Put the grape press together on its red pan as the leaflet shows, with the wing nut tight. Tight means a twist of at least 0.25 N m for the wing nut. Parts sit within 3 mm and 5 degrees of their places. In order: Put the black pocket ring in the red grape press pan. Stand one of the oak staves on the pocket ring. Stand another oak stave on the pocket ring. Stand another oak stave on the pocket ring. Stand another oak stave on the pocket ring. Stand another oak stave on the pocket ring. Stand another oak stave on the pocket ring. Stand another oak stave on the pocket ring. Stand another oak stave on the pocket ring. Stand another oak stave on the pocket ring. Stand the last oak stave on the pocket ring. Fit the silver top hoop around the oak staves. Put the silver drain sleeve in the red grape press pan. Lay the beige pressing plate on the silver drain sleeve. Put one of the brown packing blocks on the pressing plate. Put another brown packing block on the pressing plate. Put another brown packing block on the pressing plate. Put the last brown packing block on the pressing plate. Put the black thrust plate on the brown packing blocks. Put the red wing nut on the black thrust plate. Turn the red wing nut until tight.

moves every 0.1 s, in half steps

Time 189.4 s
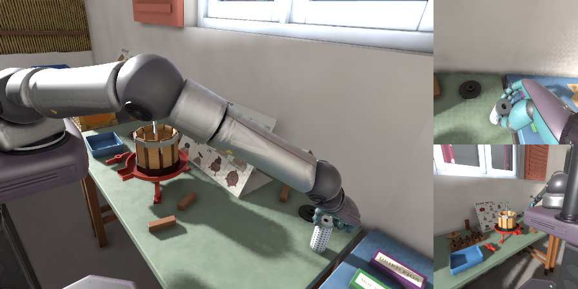C527 R576617375495595530599500517033t515523624i524571625m507571625r490540564l479539558e475527346

R491430504500496500500i499493499m500494499r500500497l501501497
R470394516500486500500r500500497
R444378533500474500500t500511498i500494499m500493498r500500497l501500498
R410386554500460500500r500500497l500500498
R385404569500450500500
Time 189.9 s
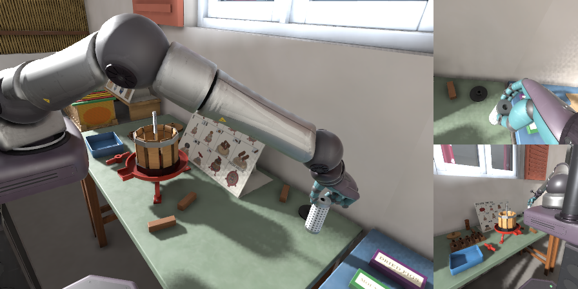C527 R569599379492595529596499528031t515524624i524568625m506571625r490540560l479539555e469512344

R368420580500442500500r500501497l500500498
R361426582500438502500
R359428584500438502500l500501498
R361430584500438502500
R361430586502438502500r499501499
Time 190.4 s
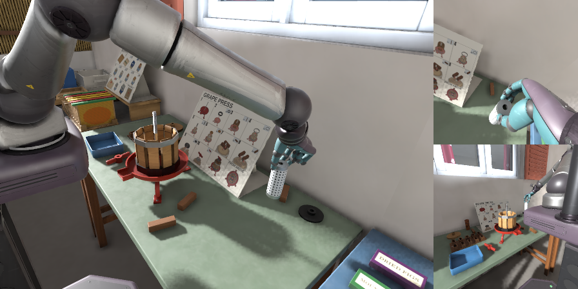C527 R542584395481595523577500564031t515524624i524568625m506570625r490541557l479540552e457497340

R361432586502436502500e457456493
R359432586502436502500r499501499l500501499
R359432586500436500500
R359430586500438500500
R359430586500438502500
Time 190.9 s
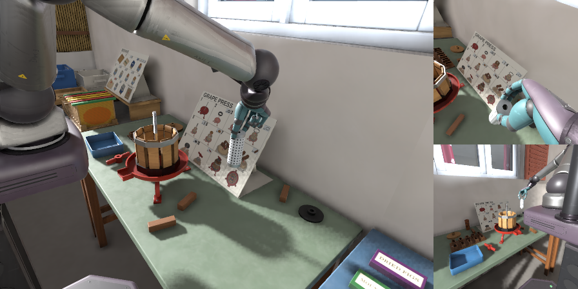C527 R514571412473596512543500590031t515524624i524568625m506570625r490542556l478542551e448487340

R359430584502438502500
R359430586502436502500
R359430586502436502500
R359430586500438502500
R359432586500438502500
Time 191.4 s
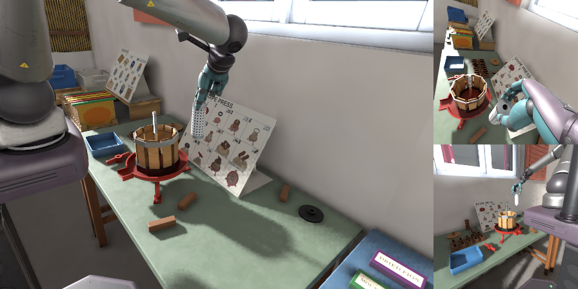C527 R486557429470595500501501600031t515524624i524568625m506570625r490542556l478542551e443479346

R359432586500438502500
R359432584502438502500e503484542
R366436581502442502500
R383448569502450502500
R404466555500458502500
